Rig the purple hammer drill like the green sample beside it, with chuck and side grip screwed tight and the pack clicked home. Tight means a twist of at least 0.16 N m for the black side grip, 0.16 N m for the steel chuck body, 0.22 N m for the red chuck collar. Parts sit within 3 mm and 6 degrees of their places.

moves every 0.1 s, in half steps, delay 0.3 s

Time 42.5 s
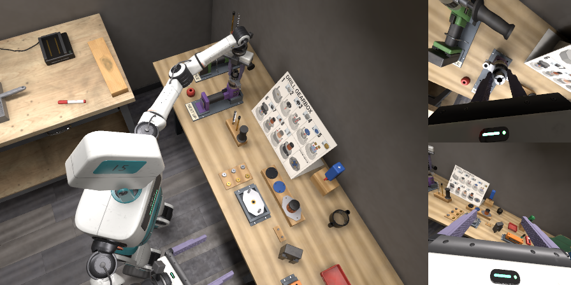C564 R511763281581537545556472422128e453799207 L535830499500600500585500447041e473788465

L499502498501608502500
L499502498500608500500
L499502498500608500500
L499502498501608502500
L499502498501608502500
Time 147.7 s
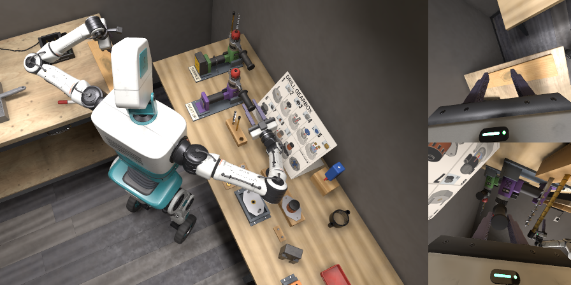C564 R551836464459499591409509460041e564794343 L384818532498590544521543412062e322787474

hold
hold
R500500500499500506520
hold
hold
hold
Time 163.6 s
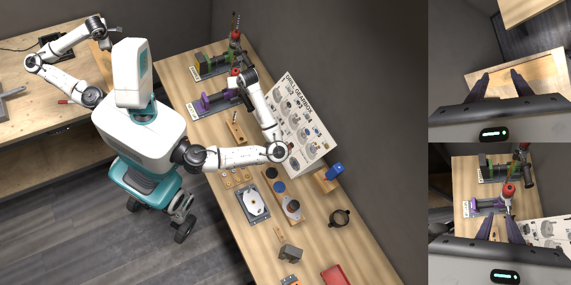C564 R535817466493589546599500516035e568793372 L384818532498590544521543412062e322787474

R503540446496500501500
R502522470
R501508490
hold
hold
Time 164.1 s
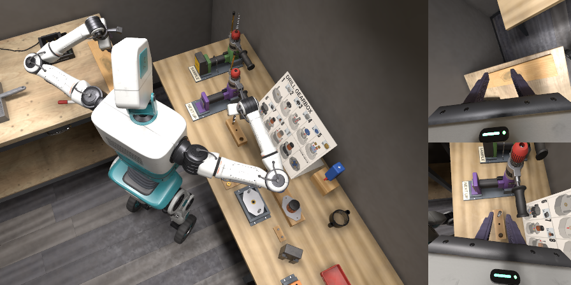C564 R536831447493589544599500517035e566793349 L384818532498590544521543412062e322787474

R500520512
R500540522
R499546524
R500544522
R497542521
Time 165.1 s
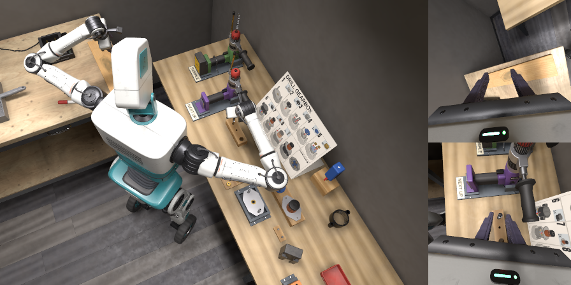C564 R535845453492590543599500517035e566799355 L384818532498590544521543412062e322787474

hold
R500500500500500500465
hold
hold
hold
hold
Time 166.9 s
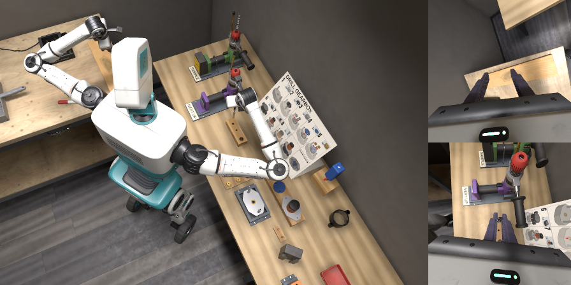C564 R533824458492590543598500519012e568794367 L384818532498590544521543412062e322787474

R470418560502488499500
R476422566502488499500
R485424572502488499500
R499430579500488500500
R514440584502488499500
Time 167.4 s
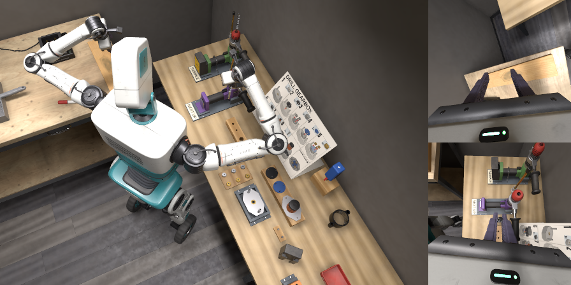C564 R526803471488590542596500528012e566786387 L384818532498590544521543412062e322787474

R534454585503490501500
R544472581503490501500
R540502562502492499500
R528526539503496498500
R515524519
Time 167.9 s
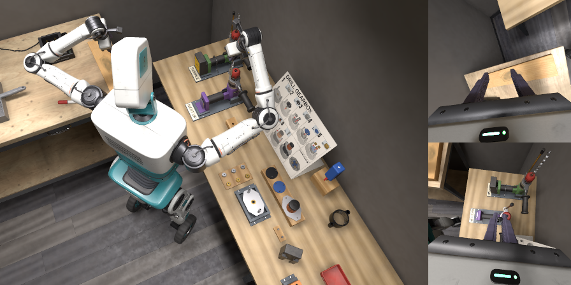C564 R529787493482590539592501539012e557774408 L384818532498590544521543412062e322787474

hold
hold
hold
hold
R502504499
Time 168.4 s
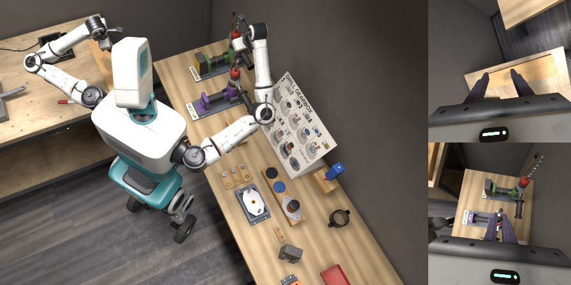C564 R534790500482590540591500542012e554774413 L384818532498590544521543412062e322787474

R503508498
R503510501
R500510500
R500510500
R500510500
R500510500
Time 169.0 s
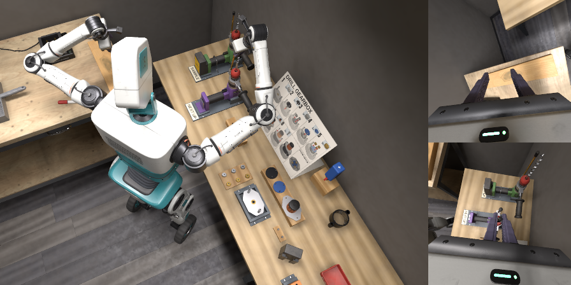C564 R534792500482590540591500541012e554775413 L384818532498590544521543412062e322787474

R500510500
R500510500
R500510500
R500510500
R500510500
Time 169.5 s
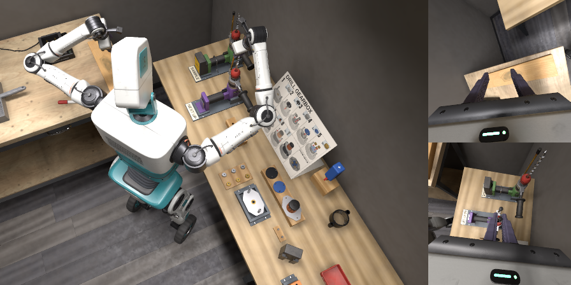C564 R534795500482590540591500542012e555777412 L384818532498590544521543412062e322787474

R500510500
R502510499
R502510499
R500510500
R499508498
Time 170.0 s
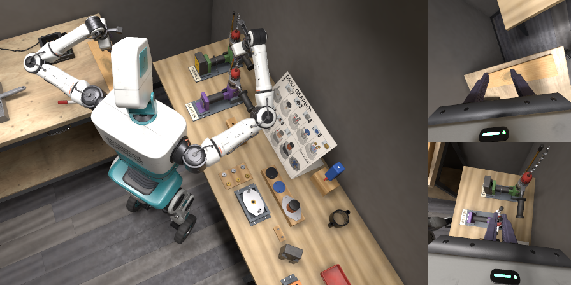C564 R534798501482590540591500542012e556778411 L384818532498590544521543412062e322787474

R499510498
R500510500
R500510500498500501500
hold
hold
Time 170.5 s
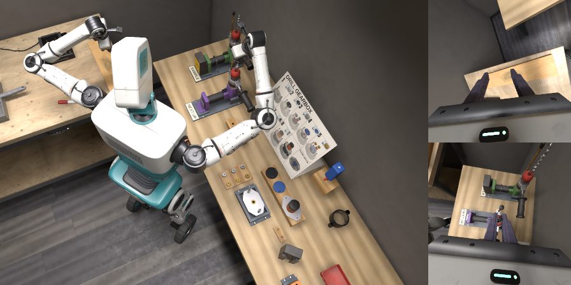C564 R534800500482590541591499541012e556780410 L384818532498590544521543412062e322787474

R500500500
hold
hold
hold
R500500500500500500522
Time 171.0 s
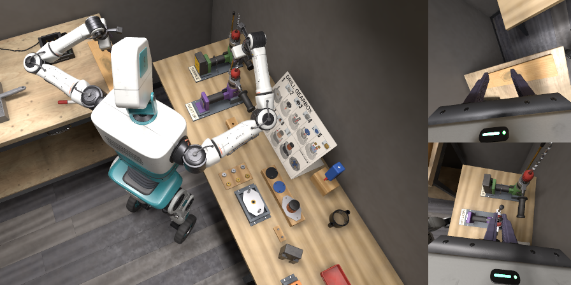C564 R534801501482590540591500541012e556781411 L384818532498590544521543412062e322787474

hold
hold
hold
hold
hold
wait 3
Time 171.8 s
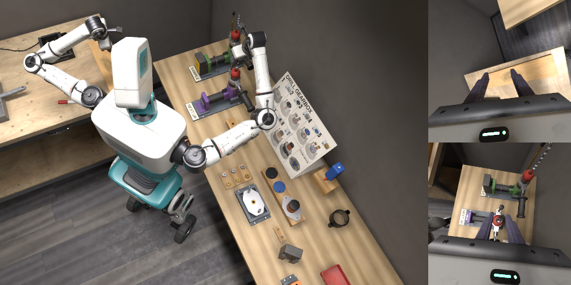C564 R534801501482590540591500541034e556781411 L384818532498590544521543412062e322787474

hold
hold
R501496497
R506474487
R511448473
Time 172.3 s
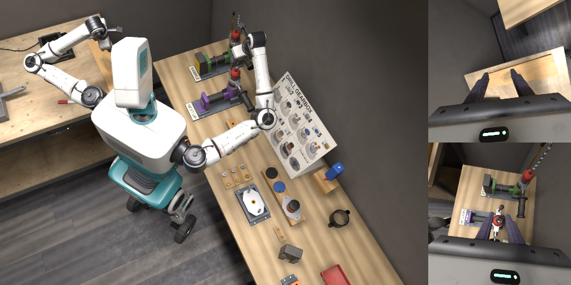C564 R534801501482590540591500541034e556781411 L384818532498590544521543412062e322787474

R515432464
R517430460498504501540
R521450448496516501540e512464464
R524478434493528500540e523464440
R528500429492536498540e526478430
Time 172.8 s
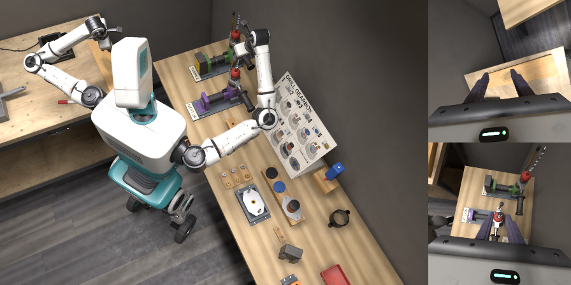C564 R537789494482590540591500541034e557774408 L384818532498590544521543412062e322787474

R525512431492538498536e523494440
R522518435492536498500e520504446
R523520437494536499500e517496441
R523520437496538498500e515496435
R523522437497538499500e512502442
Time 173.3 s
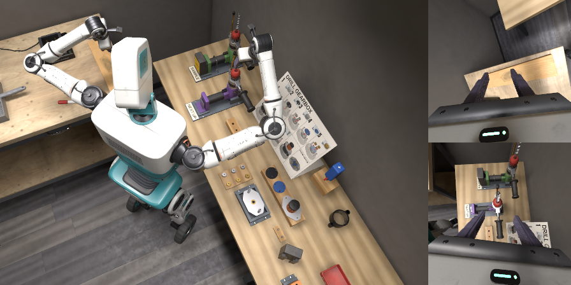C564 R543786479493592539599501516093e562769394 L384818532498590544521543412062e322787474

R522522438497536499500e509506449
R522522438497536499500
R521520436497538499500
R522520435498538501500
R522520435500536500500
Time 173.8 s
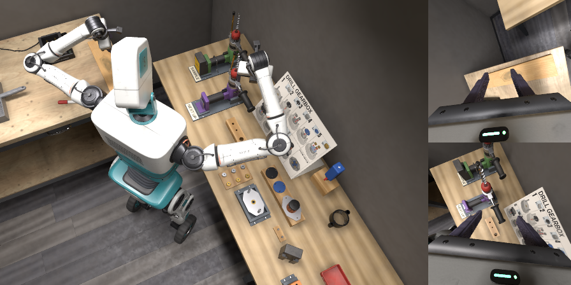C564 R549792461508593536598499481099e566770378 L384818532498590544521543412062e322787474

R522520435500536500500
R521520436501538502500
R521522436501538502500
R522522435501538502500
R522520435503538501500
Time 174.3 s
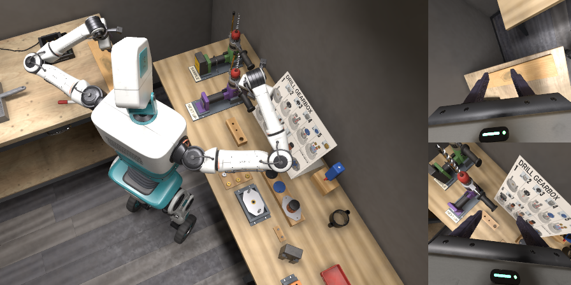C564 R556798442521593531583500445099e567774361 L384818532498590544521543412062e322787474

R521520434503536501500
R521522434504536502500
R520522435504538502500
R520522435504538502500
R520522435504536502500
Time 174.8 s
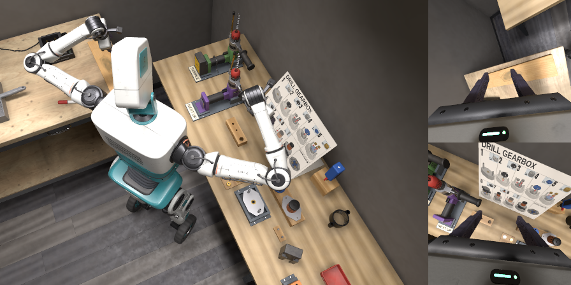C564 R561803426529592525561502421099e565778348 L384818532498590544521543412062e322787474

R520520435504536502500
R521520434504538502500
R521522434504538502500
R518522433504536502500
R518520433504536502500
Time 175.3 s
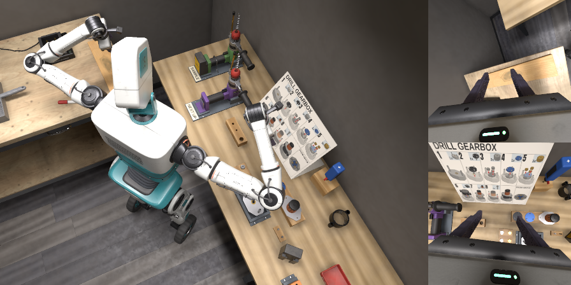C564 R566809408535592518530508405099e559784332 L384818532498590544521543412062e322787474

R520520435506538501500
R518522436507538503500
R517522434505536504500e446498447
R518522433505536504500e440482444
R518522433505538504500e434474450
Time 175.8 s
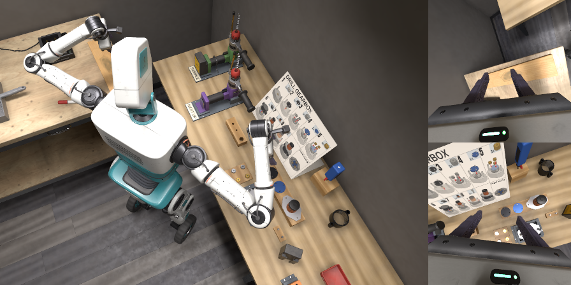C564 R572815390538592510495513401099e548789317 L384818532498590544521543412062e322787474

R517520434505538504500e434472454
R518520436506536506500e441474464
R516522437506536506500e447486470
R516522437506536506500e457498478
R515522435504536507500
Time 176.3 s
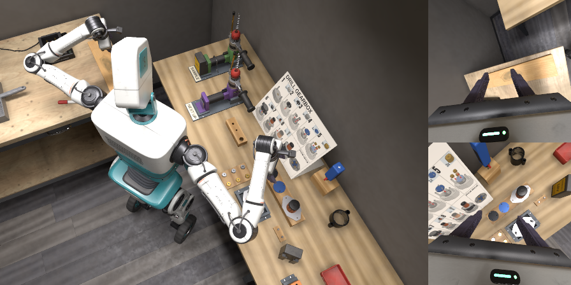C564 R577821371536593502460517410099e532785303 L384818532498590544521543412062e322787474

R518520436503536505500
R515520435503538505500
R513520436504538507500
R516522437503536508500
R516522437502536506500
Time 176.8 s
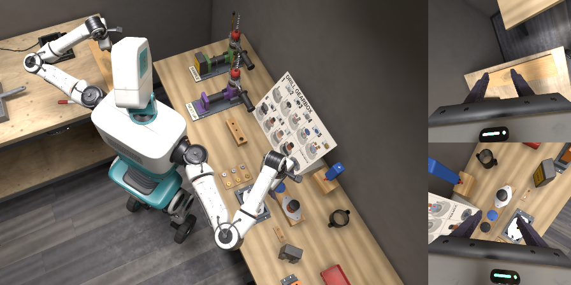C564 R581827354530595495431518430099e520783297 L384818532498590544521543412062e322787474

R513520436502538506500e491502497
R513520436502536506500
R515520438500536507500
R515520438498536508500
R513520439497536507500
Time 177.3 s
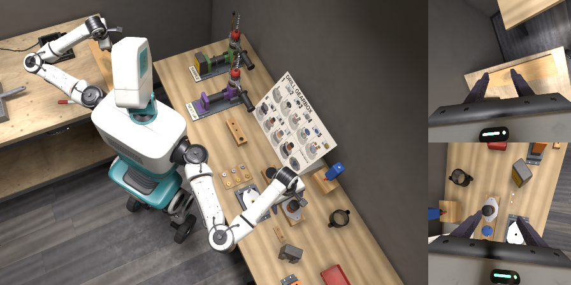C564 R585833336521597489410515459099e515783296 L384818532498590544521543412062e322786474

R513520439497538507500
R514520441497538507500e519502507
R513520439495536508500
R513520439494534506500
R514518441494534506500
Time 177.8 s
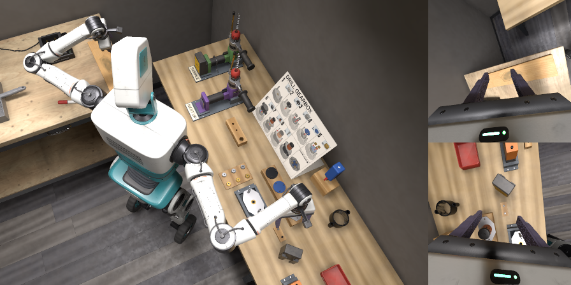C564 R589839317507598483400507497099e518782297 L384818532498590544521543412062e322786473

R513516446494534506500
R510514453494528506500
R508512464493522504500
R503506479
hold
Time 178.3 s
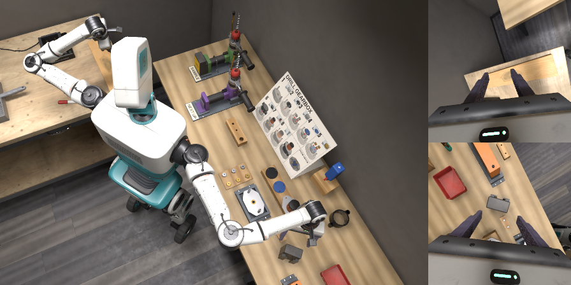C564 R592844303495598479403501526099e523781299 L384818532498590544521543412062e322786474

R502500499499500498500
hold
R500504500
R498520497e496510498
R498540494e496514498
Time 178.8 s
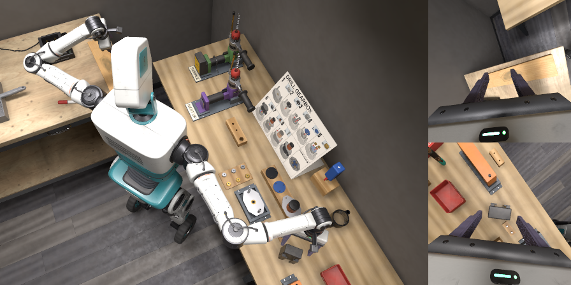C564 R593845298491597477407500536099e525780300 L384818532498590544521543412062e322786474

R497548492e495518496
R496548491e495516496
R496544491e496510498
R497538492
R499522496
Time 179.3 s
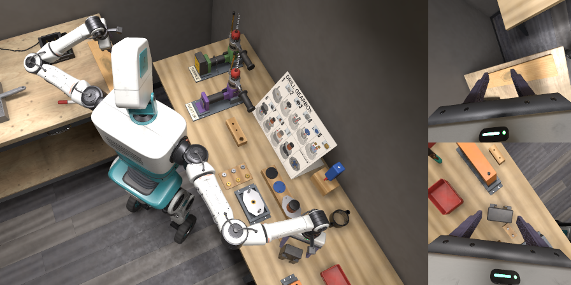C564 R593852297491597477407500536099e525783300 L384818532498590544521543412062e322786474

hold
hold
R500498500502500499460
R500500500500500500460
R500500500500500500460
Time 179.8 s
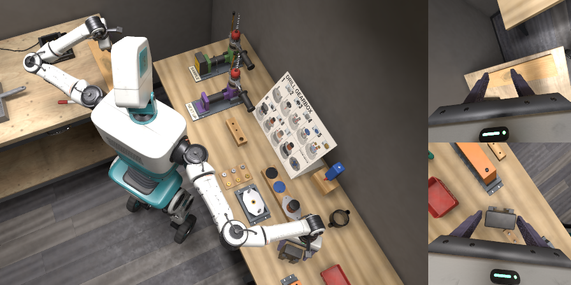C564 R592860295491597477407500536099e525785299 L384818532498590544521543412062e322786473

hold
R499500498500500500462
R500500500
hold
hold
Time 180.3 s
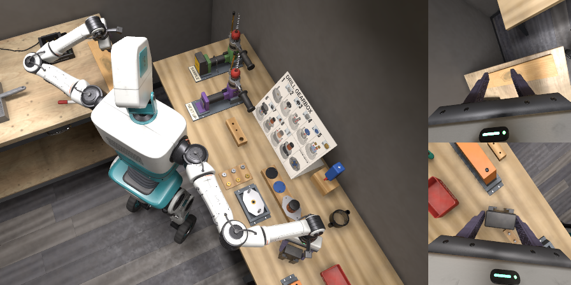C564 R592860295491597477407500536072e524785299 L384818532498590544521543412062e322786473

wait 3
R500468500
R498434501500498500500
R497412507
R495404515501496497500
R494406528504490495500e484462498
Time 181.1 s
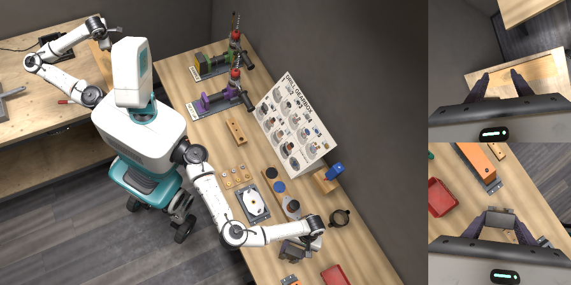C564 R592858295491597477407500536072e524784299 L385818532498590544521543412062e322786473

R491412542505486492500e477452498
R485426562505480490500e468458495
R480442580506472487500e466476491
R478466591506468487500
R477484596506466484500
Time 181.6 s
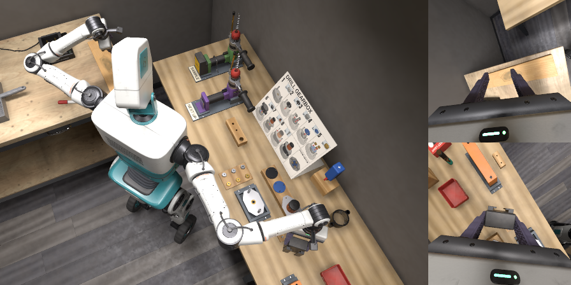C564 R591834301497598479404503529072e520774299 L384818531498590544521543412062e322787474

R475494600506466484500
R472494604505466485500
R471494605504464488500e499520496
R467494607504464488500
R464496607502464489500
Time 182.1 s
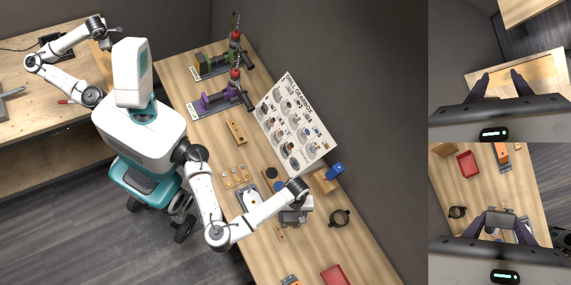C564 R585825325517597485401517500072e511772296 L384818532498590544521543412062e322787474

R464494609502464489500
R474488610502464492500
R483482609503462493500e570510526
R488478610502462496500
R489474612502464496500
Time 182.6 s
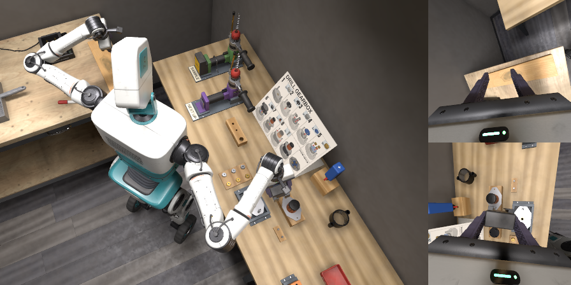C564 R576824354531595494410528468072e514775296 L384818532498590544521543412062e322786474

R482476612503466498500
R472478611504466499500
R463482608503468501500
R456486605503468501500
R450490602503468501500
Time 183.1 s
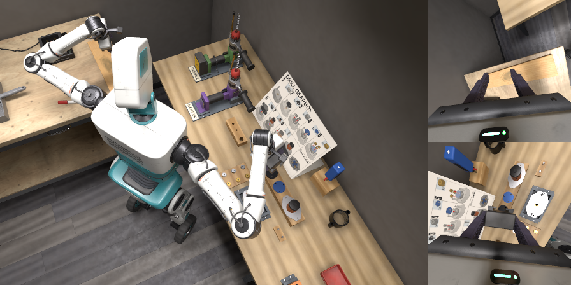C564 R572819384535593507427532440072e537776308 L384818532498590544521543412062e322786474

R442492598503470501500
R435496595503470501500e562534629
R431498592502470499500e543512620 Le499500498
R425502587499470498500e528490613 Le500502500
R418506580498470497500e517476606
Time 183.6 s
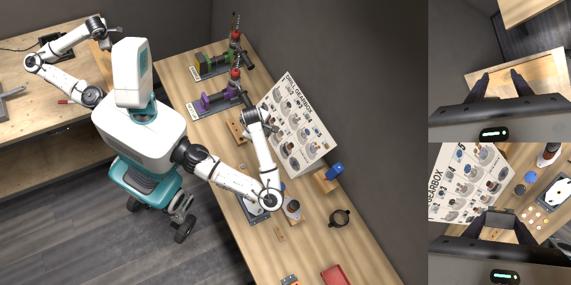C564 R559816412530594518447532421072e561786336 L384818532498590544521543412062e322786474

R413510571496468498500e508466600
R410514563493466497500e498456597
R407516556492466495500e491446592
R405516552491464497500e479440592
R412508560488464496500e467432596
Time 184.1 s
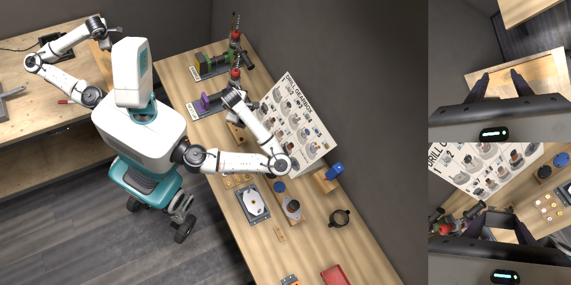C564 R538818435526593524473531409072e568783368 L384818532498590544521543412062e322787474

R421500573487466494500e455438603
R425494580485468495500e446458607
R424496581483468496500e440480606
R423498576483466496500e431476595
R425504572483468496500e426470581
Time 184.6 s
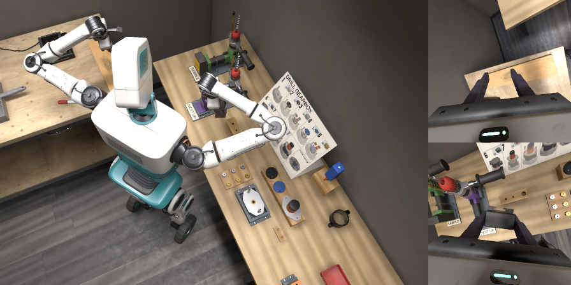C564 R515821452524595521505521402072e561767396 L384818532498590544521543412062e322787474

R433518565486472497500e432488571
R442534557488474500500e442514562
R463548538493482500500e465526542
R481550519497492502500
R493532504
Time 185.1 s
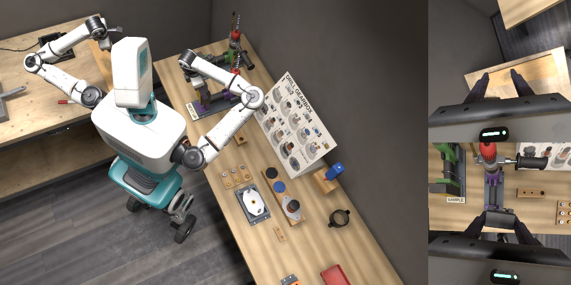C564 R495823472523597512534503406072e542761422 L384818532498590544521543412062e322787474

hold
R500498500500500500500
hold
hold
R500502500
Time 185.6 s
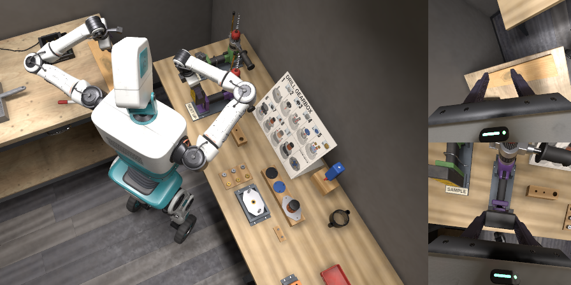C564 R490833477521597510541500409072e537766428 L384818532498590544521543412062e322787474

R501506502502500499500
R501508502
R501508502
R500508500
R502508499
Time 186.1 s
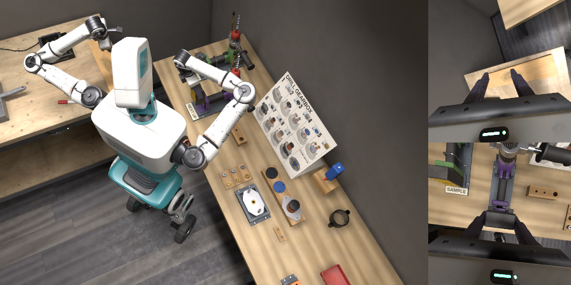C564 R490834478522597510541500409072e537766428 L384818532498590544521543412062e322787474

R502508499
R503508501
R501508502
R501508502
R500508500
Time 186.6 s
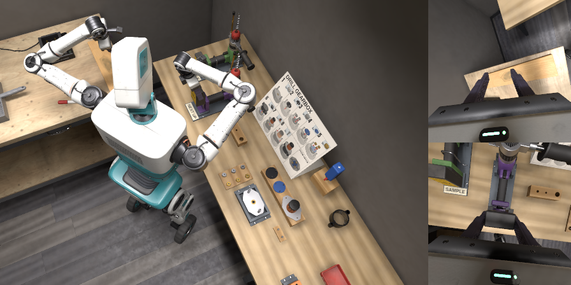C564 R490837478522597510541500409072e537768428 L384818532498590544521543412062e322787474

R500508500
R500508500
R500508500
R500508500
R499508498
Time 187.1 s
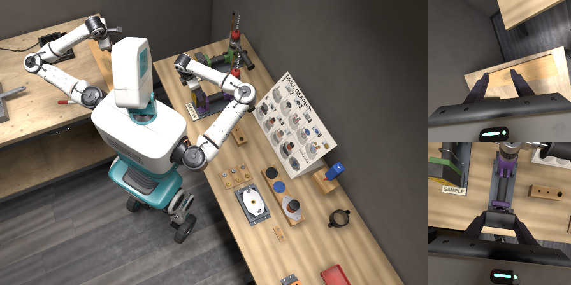C564 R490840478522597510541500409072e537769429 L384818532498590544521543412062e322787474

R499508498
R499508498
R497510499
R497510499
R499508498
